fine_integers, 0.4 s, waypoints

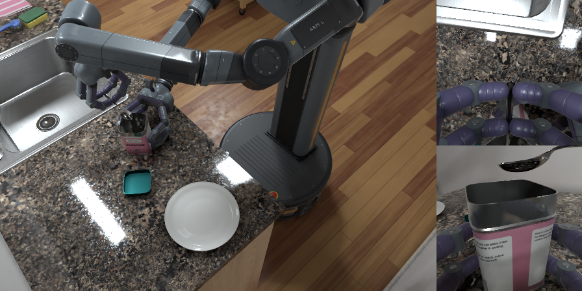R 657 -44 42, 86 46 -22, 47 -88 0, 73, tips 22 -49 176, 22 44 176, -22 47 176, -22 -47 176. L 672 -141 139, 1 -4 -100, -100 -10 -1, 3, tips 22 12 155, 22 -10 156, -22 -10 156, -22 10 156. Camera 889 611 902, -37 -45 -82, -75 66 -2
65686,-4404,4190,-21699,-5404,-17382,7337,2223,-4884,17578,2211,4373,17565,-2211,4661,17568,-2211,-4675,17580,67217,-14061,13891,23119,-20921,520,321,2212,1196,15533,2211,-1046,15566,-2211,-964,15580,-2211,961,15592

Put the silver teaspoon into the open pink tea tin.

65532,-4576,4220,-21673,-5403,-17414,9533,2223,-6115,17579,2211,6084,17564,-2211,5984,17563,-2211,-6049,17575,68382,-13621,16041,23287,-18386,3320,0,2212,641,15279,2211,2,14966,-2211,-213,15128,-2211,60,14992
